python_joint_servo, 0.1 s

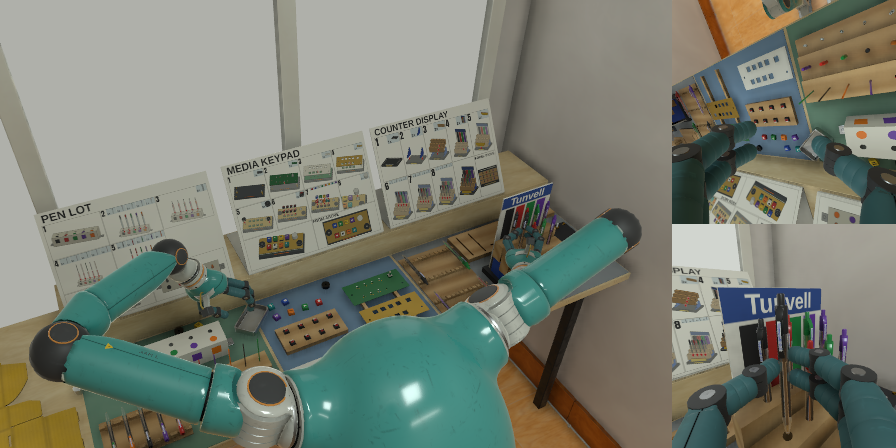R joints 66 109 -114 124 -34 -85 -120, 379 -631 190, 78 -63 1, -63 -77 1, 6, tips 0 -12 145, 12 12 146, -12 11 146. L joints 109 84 -92 117 125 -56 -65, 422 160 235, 1 -50 -87, 34 82 -47, 50, tips 0 34 145, 12 -33 147, -12 -32 146. Torso joints 463. Base. Camera -542 394 1259, 69 -35 -63, -45 -89 0
right.servo_j([1.152, 1.896, -1.982, 2.158, -0.592, -1.486, -2.103])
right.gripper.move(0.006)
right.move_thumb(0.000, -0.012, 0.145)
right.move_index(0.012, 0.012, 0.146)
right.move_middle(-0.012, 0.011, 0.146)
left.servo_j([1.904, 1.472, -1.603, 2.034, 2.184, -0.975, -1.138])
left.gripper.move(0.050)
left.move_thumb(0.000, 0.034, 0.145)
left.move_index(0.012, -0.033, 0.147)
left.move_middle(-0.012, -0.032, 0.146)
torso.move(0.463)
base.move(0.000, 0.000, 0.000)

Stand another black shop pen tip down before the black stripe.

right.servo_j([1.153, 1.892, -1.980, 2.151, -0.585, -1.480, -2.099])
right.gripper.move(0.000)
right.move_thumb(0.000, -0.003, 0.142)
right.move_index(0.012, 0.004, 0.144)
right.move_middle(-0.012, 0.004, 0.143)
left.move_index(0.012, -0.032, 0.146)
left.move_middle(-0.012, -0.033, 0.146)
